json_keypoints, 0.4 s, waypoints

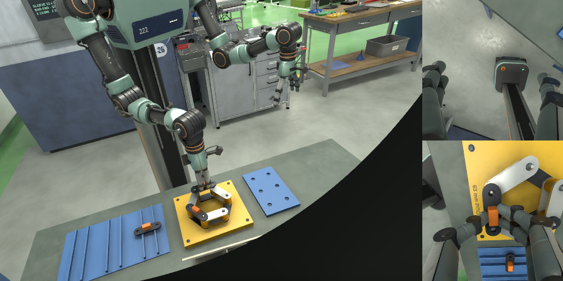R 460 -217 91, 0 0 -100, 87 -50 0, 9, tips 0 -12 145, 12 14 146, -12 15 147. L 497 261 210, 0 0 -100, 0 -100 0, 126, tips 0 75 145, 12 -74 147, -12 -74 147. Base. Camera 937 -578 680, -61 55 -58, 73 67 -14
{"right": {"points": [460.4, -217.0, 211.0, 447.4, -209.5, 91.0, 472.9, -224.3, 91.0], "thumb": [0.0, -12.3, 144.7], "index": [11.5, 13.8, 146.0], "middle": [-11.5, 14.6, 147.0]}, "left": {"points": [497.3, 260.9, 329.7, 497.0, 187.8, 209.7, 497.0, 333.9, 209.6], "thumb": [0.0, 75.1, 145.4], "index": [11.5, -74.1, 146.5], "middle": [-11.5, -74.1, 146.5]}, "base": [0.0, 0.0, 0.000]}

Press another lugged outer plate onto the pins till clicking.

{"right": {"points": [460.0, -216.9, 196.6, 451.3, -211.5, 76.6, 468.5, -221.7, 76.6], "thumb": [0.0, -0.2, 139.6], "index": [11.5, 4.6, 142.6], "middle": [-11.5, 0.5, 140.9]}, "left": {"points": [497.1, 259.9, 329.8, 497.0, 186.9, 209.8, 497.0, 333.0, 209.8]}, "base": [-0.4, -0.2, 0.000]}
